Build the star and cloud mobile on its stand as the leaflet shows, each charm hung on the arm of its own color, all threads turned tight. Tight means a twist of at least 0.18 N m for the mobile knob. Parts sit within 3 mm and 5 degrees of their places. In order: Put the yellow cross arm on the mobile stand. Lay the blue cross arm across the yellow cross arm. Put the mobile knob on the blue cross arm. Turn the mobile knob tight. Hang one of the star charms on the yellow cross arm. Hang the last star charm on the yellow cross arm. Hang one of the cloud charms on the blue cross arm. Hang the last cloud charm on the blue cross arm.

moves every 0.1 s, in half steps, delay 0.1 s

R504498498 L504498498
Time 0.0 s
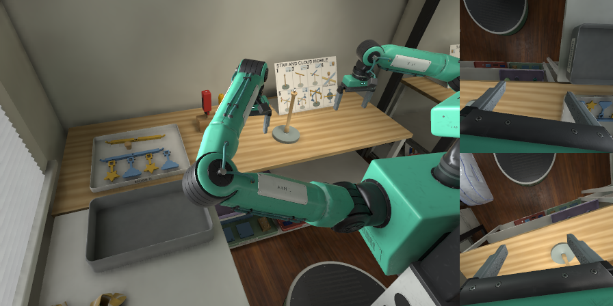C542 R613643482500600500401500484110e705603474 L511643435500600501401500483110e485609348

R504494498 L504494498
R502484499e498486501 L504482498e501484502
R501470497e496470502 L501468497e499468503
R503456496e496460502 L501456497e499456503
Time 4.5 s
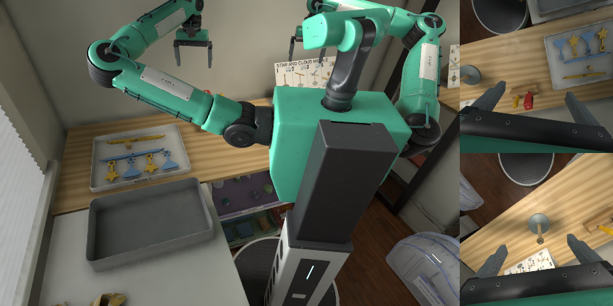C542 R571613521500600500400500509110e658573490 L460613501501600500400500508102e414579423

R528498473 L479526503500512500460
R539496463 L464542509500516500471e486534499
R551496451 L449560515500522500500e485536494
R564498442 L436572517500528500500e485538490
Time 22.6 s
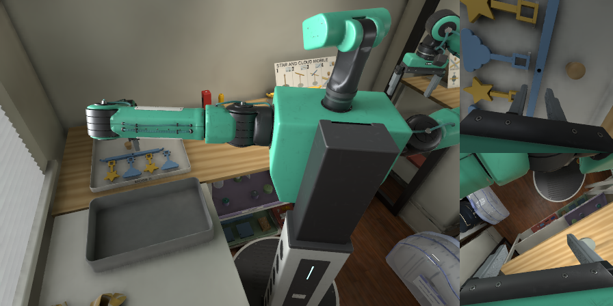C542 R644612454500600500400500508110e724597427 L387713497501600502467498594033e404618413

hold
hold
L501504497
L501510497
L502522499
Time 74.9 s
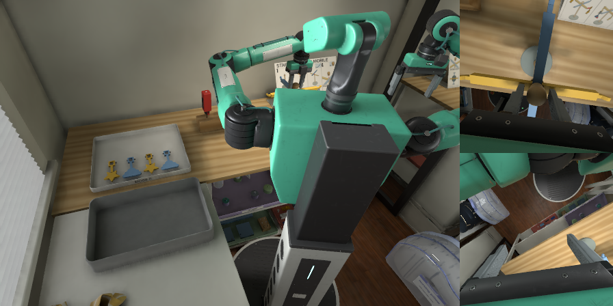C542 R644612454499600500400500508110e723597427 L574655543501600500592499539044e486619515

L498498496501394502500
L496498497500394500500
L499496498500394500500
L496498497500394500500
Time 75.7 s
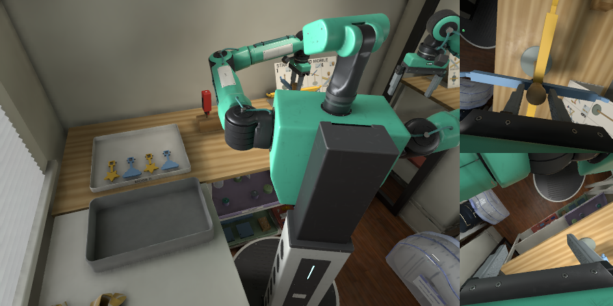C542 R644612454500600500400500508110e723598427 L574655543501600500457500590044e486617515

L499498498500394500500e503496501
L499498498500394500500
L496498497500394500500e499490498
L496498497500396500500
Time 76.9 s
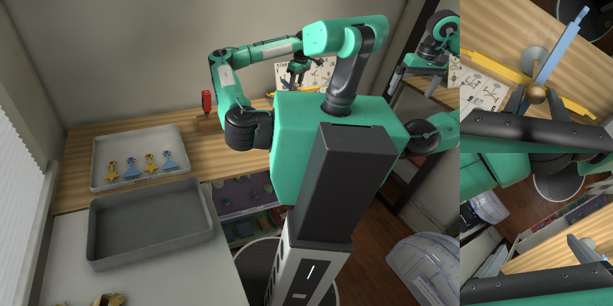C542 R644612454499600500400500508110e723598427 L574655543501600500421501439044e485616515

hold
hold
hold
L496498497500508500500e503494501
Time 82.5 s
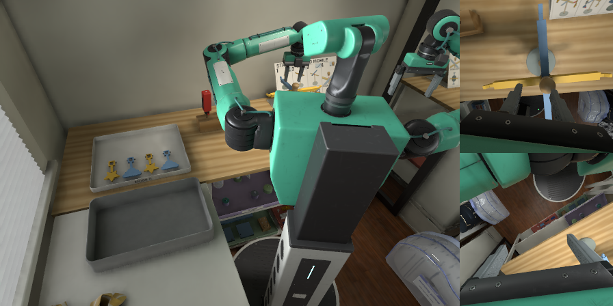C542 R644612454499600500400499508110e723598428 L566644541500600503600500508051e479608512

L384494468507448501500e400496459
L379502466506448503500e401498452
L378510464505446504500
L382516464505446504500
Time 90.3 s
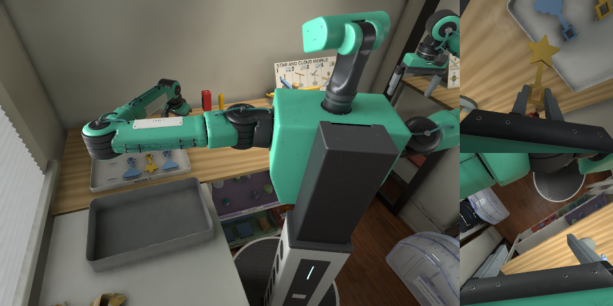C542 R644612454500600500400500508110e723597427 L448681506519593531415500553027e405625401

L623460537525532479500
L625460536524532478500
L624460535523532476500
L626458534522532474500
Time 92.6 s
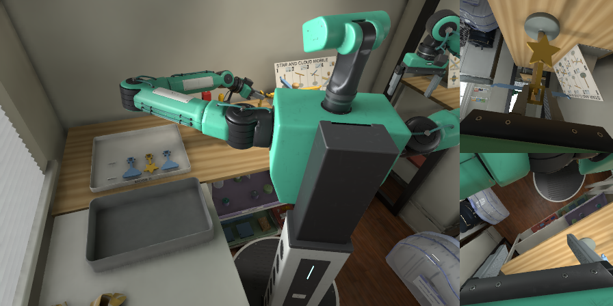C542 R644612454500600500400500508110e723597427 L533658529582549529467500594027e413621459

L504500498
L507498501
L514498504500502500500
L516498505
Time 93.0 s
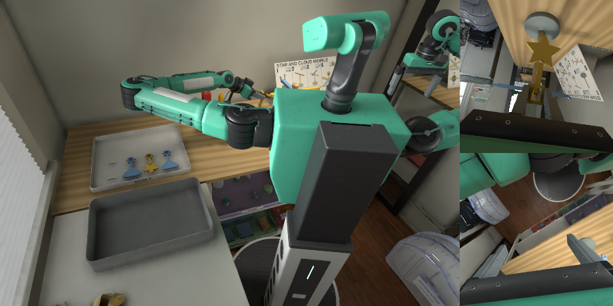C542 R644612454500600500400500508110e723597427 L535658529582549529467500594027e413621459

L516500505
L518500504
L520502503
L519504506
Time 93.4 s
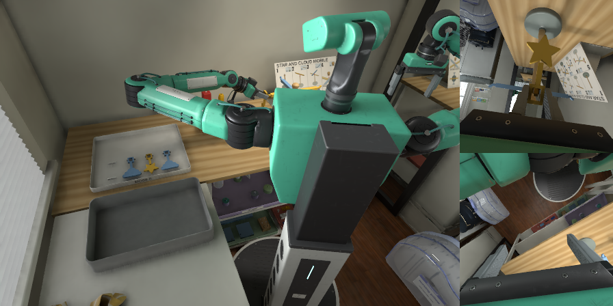C542 R644612454500600500400500508110e723597427 L539659531583549528468500595027e416621464

L519506506
L516508505e514494522
L513508502
L509506500
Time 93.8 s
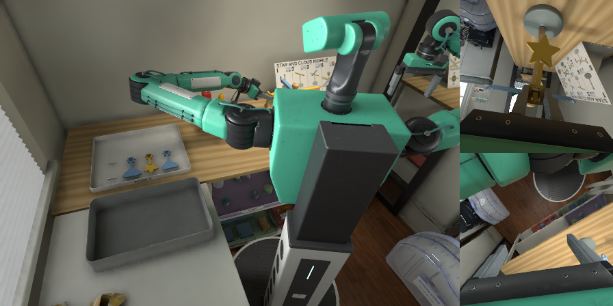C542 R644612454500600500400500508110e723597427 L542661532583549528468500595027e418620468

L504506498
L502506499
hold
L501500497
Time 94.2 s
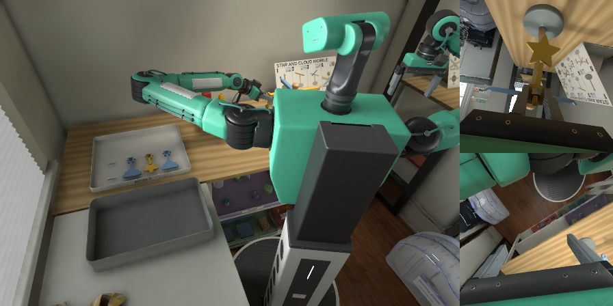C542 R644612454500600500400500508110e723597427 L543662533583549528468500595027e419620470

hold
hold
L499500498500500500519
hold
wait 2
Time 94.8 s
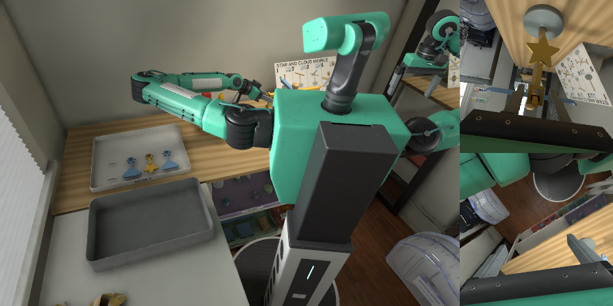C542 R644612454500600500400500508110e723597427 L543662533583549528468500595046e419620470

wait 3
L498498496
L497492495
L495482496
L486468496499498503500
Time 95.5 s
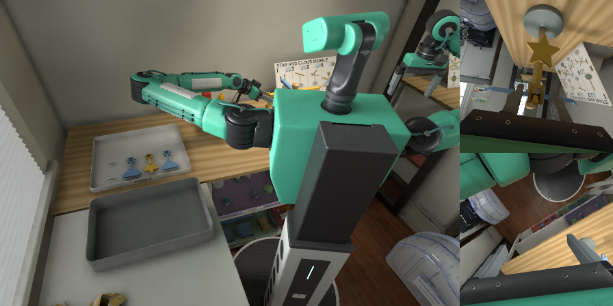C542 R644612454500600500400500508110e723597427 L543661532583549528468500595046e419620469

L474452494498494508500
L458448489494488517500
L438454486488480525500e481462460
L415472483484474529500e481468453
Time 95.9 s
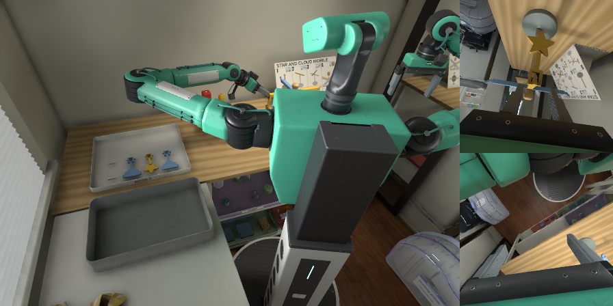C542 R644612454500600500400500508110e723597427 L536652531576557531462500592046e416616464

L397500479479468537500
L386528476474466540500
L378548473472464540500
L378558469468464538500
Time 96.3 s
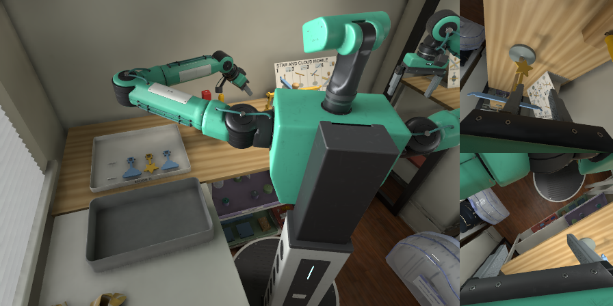C542 R644612454500600500400500508110e723597427 L513654527549580535440501580046e411612453

L379560466466466537500
L378562464462466535500
L380560463461464533500e496506484
L379558462457464530500e495506487
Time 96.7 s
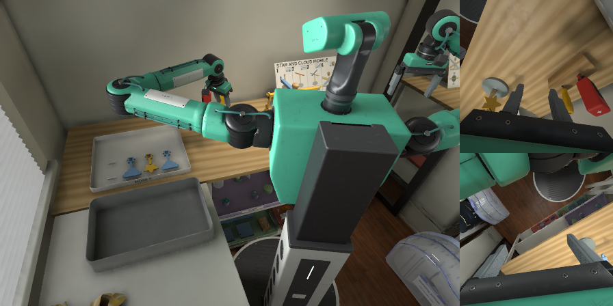C542 R644612454500600500400500508110e723597427 L486667520518596521421501561046e408616446

L379556459455464527500e496508489
L383558457456464524500
L384556459454464521500
L386554458452466517500
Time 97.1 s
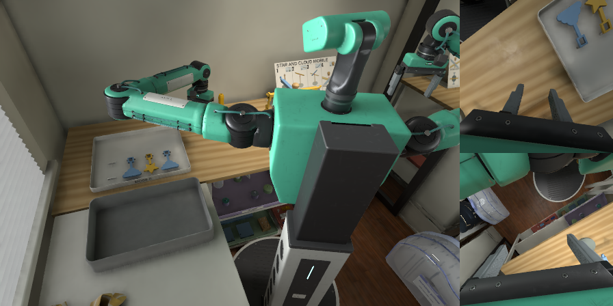C542 R644612454500600500400500508110e723597427 L460680512498600491407501537046e407618442

L388550459451466515500
L391550459451464511500
Re500500500 L393550459451464506500e507500526
L394548460452466504500
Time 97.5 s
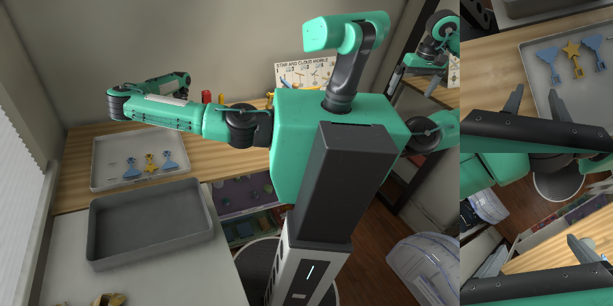C542 R644612454500600500400500508110e723597427 L436691504497589455401502510046e407620442

L395546462453466501500
L399548462453466498500
L407550467457468496500
L421550473463474495500
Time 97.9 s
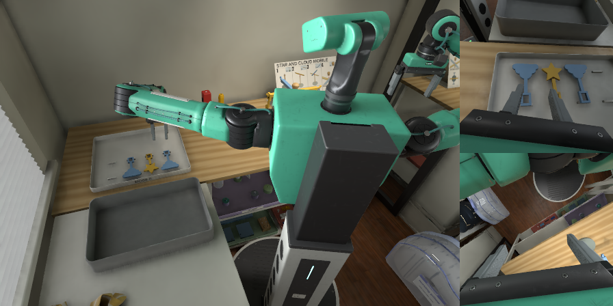C542 R644612454500600500400500508110e723597427 L413702496514567427401502483046e410622451

L437546480472480495500
L456536486482486496500
L474526489490492499500
L489516492
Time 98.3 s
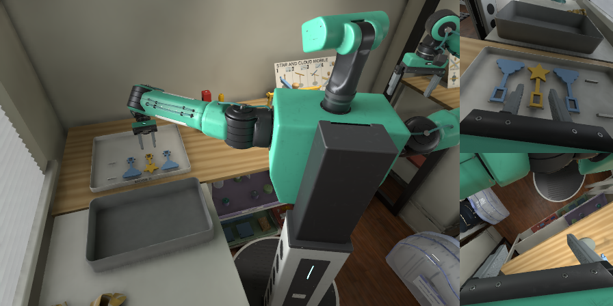C542 R644612454500600500400500508110e723597427 L400711492527551419405501469046e416630465

hold
hold
hold
hold
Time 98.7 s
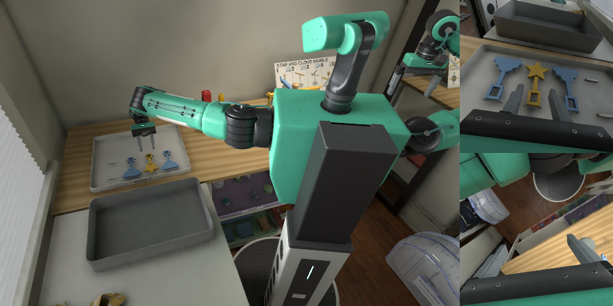C542 R644612454500600500400500508110e723597427 L400713492527551418405501468046e418633467

hold
hold
L501496497
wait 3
L503502496e506502511
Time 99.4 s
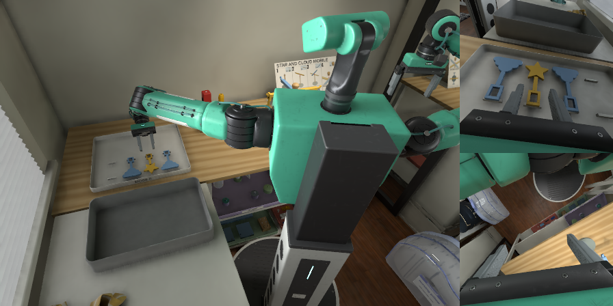C542 R644612454500600500400500508110e723597427 L400713492527551418405501469046e418633467

L503508494e508500510
L504520491
L503528489
L504530491
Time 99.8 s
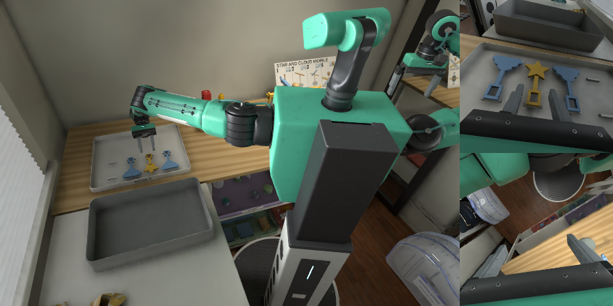C542 R644612454500600500400500509110e724596426 L400715491527551418405500468046e419633468

L505528488
L504520491
L503512494
L503504496
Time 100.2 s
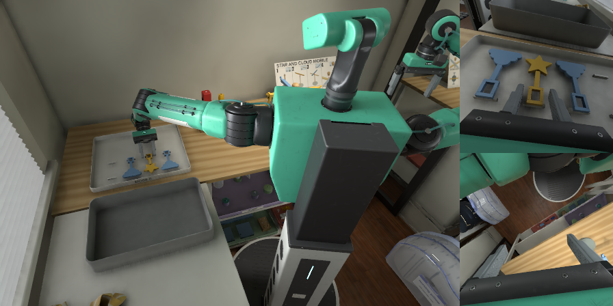C542 R644612454500600500400500508110e724596426 L400722489527551418405501468046e419637468

hold
hold
L501498497500500500460
L501498497500500500460
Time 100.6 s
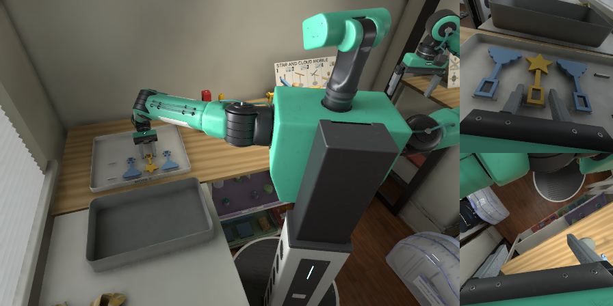C542 R644612454500600500400500508110e724596426 L401723489527551418405501468046e420637468

L502498499500500500460
L502498499500500500473
hold
hold
L501492497
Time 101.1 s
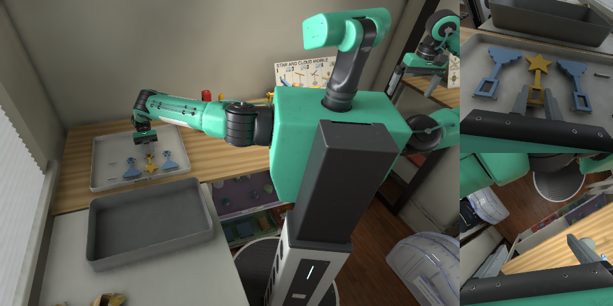C542 R644612454500600500400500508110e724596426 L401723489528551418405501468027e420637469

L501482497
L505466497503502501500
L514452497503504501500
L530440497505506502500
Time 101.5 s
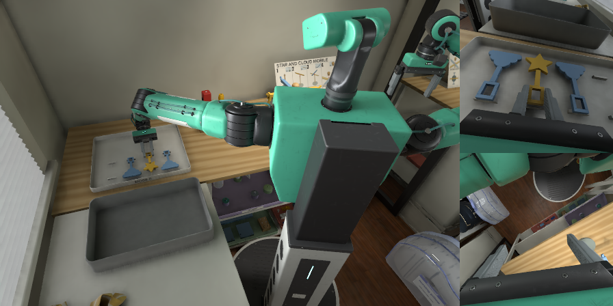C542 R644612454500600500400500508110e724596426 L401719489527551418405501469027e418634466

L548434496508508502500
L570440494513512502500e471456443
L591452496515516503500
L605460497517518502500
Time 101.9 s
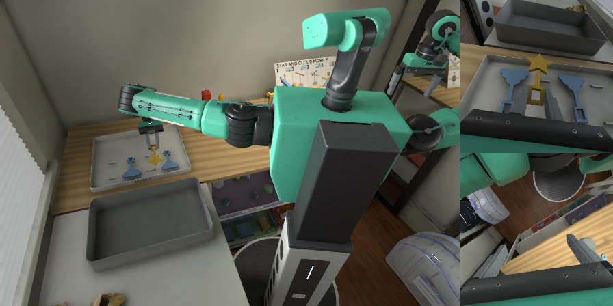C542 R644612454500600500400500509110e724596426 L411706488520558421403500476027e411624454

L614464496517518502500
L616466495519518501500
L616468495519518501500
L616468495519518501500
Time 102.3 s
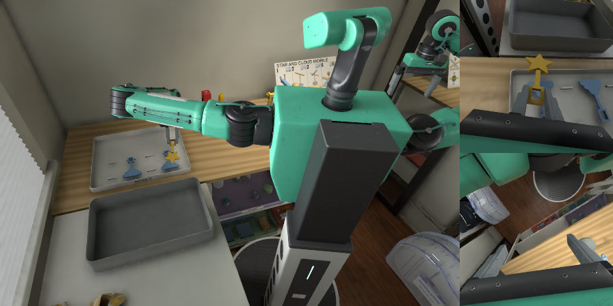C542 R644612454500600500400500509110e724596426 L435698488507569428400500491027e408621446

Re499500498 L617468497518518499500e509486525
L620466498519520497500e515480540
L620466498519520497500
L620466498519518497500
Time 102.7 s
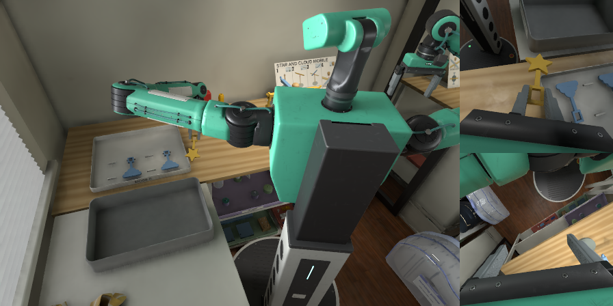C542 R644612454500600500400500509110e724596426 L460691487496579439400500506027e409618450

L618466499519518497500
L622466497519518497500
L622468497518518495500e550470587
L623466499518520492500e564464592
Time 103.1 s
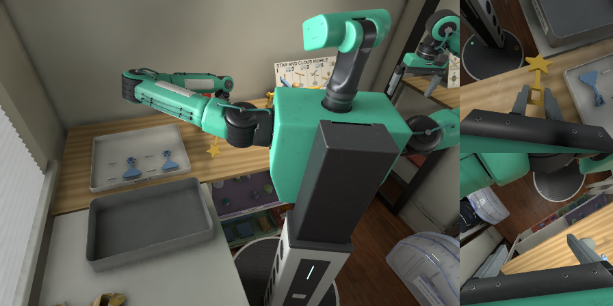C542 R644612454500600500400500508110e724596426 L486684487490587452402499520027e416614464

L623466499518520492500
L623466499518520492500
L623466499518518490500
L624466498518518490500e601462584
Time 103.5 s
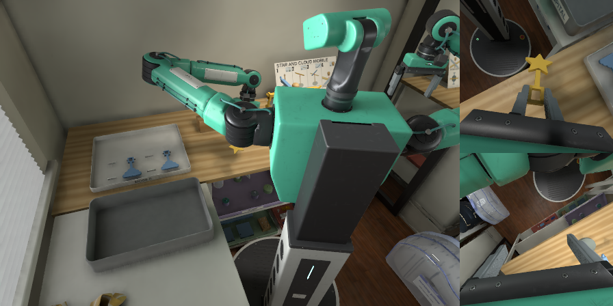C542 R644612454500600500400500508110e724596426 L512676486487594467406499535027e431606483

L624466498518520490500e611458578
L624466498518520490500e615462569
L626464497517520489500e617466559
L627464499516520487500e616468548
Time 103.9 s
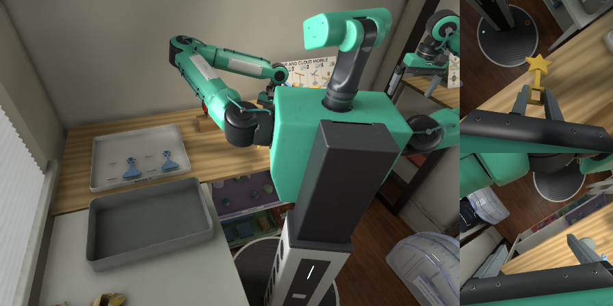C542 R644612454500600500400500508110e724596426 L539669486489598482412499548027e453597500

L627466499516520487500e618470540
L626472501516520487500e618476531
L626478506516520487500e614482524
L628484512515520485500e610490517
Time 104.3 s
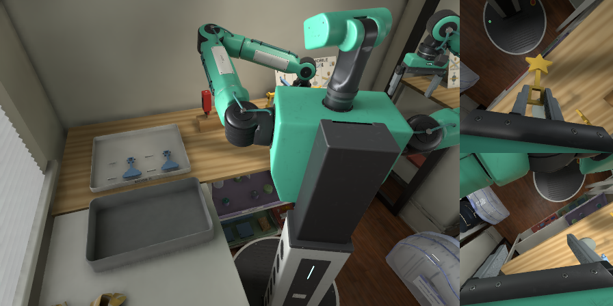C542 R644612454500600500400500508110e724596426 L566662486496600495421499561027e479590509

L625490520515520485500
L622494531515520485500
L617498543514520483500
L613500556512520484500e571518504
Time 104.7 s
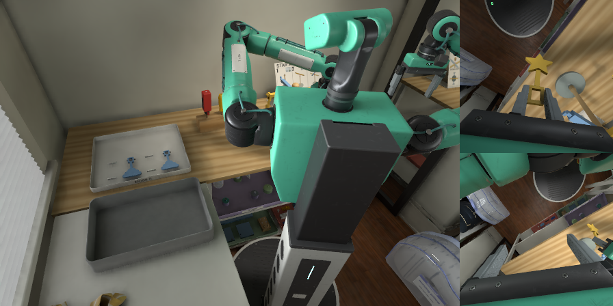C542 R645612454500600500400500508110e724596426 L593659491505600506431499572027e501589512

L607500569512520484500e565520503
L596500580513520482500e550528504
L587500592513520482500
L571500600511520483500
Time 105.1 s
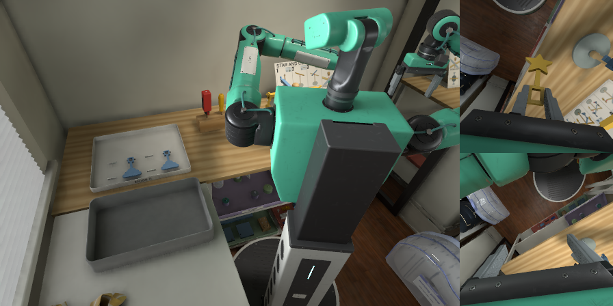C542 R645612454500600500400500508110e724596426 L616659506519597513442500582027e515593513

L555498604510520481500
L532500608510518481500e496540509
L505500609510518481500e476538511
L479500603508518482500e454540512
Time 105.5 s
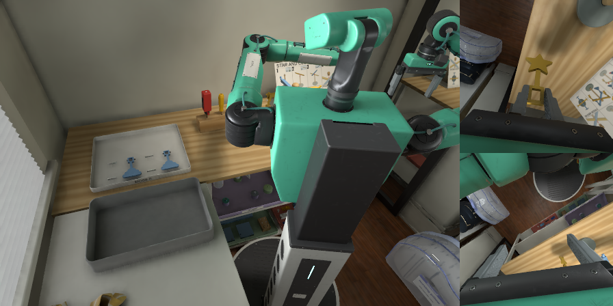C542 R644612454499600500400500508110e724596426 L629659528533593517455500589027e517601514

L454500596507516484500
L447500582505512488500
L451500564504508491500
L462500546
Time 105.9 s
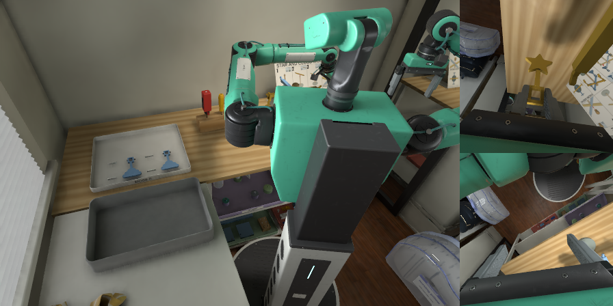C542 R644612454500600500400500508110e724596426 L622658549546587517466500594027e506609516

L474498528502502499500
L484498513
L493498504
hold
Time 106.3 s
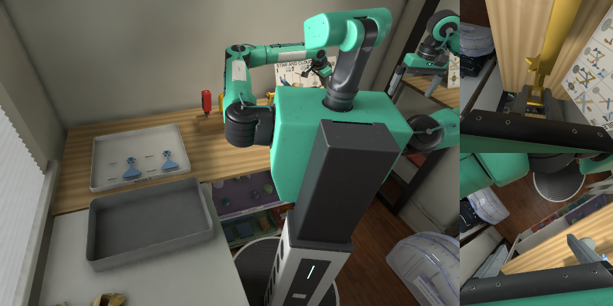C542 R645612454499600500400499509110e724596426 L616658557548586517468499595027e501612517

hold
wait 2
L496498497
L494498497
hold
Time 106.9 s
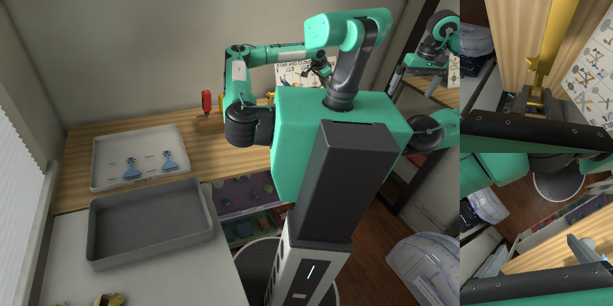C542 R644612454499600500400499508110e724596426 L615659557548586517468499595027e501612517

hold
hold
L496498497
L491498496
L484498493
